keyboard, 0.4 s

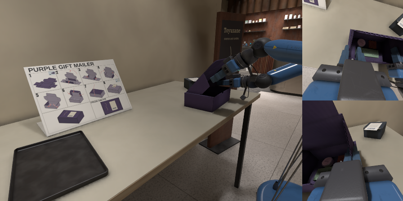R 404 231 1024, -73 15 67, 68 3 74, 6. L 302 165 823, -58 63 52, 68 1 74, 24. Base. Camera 335, -1 31 95, 100 3 0

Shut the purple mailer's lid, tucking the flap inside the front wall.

R> x6 L> d35 r38 s2 k10 e12 j4 z51
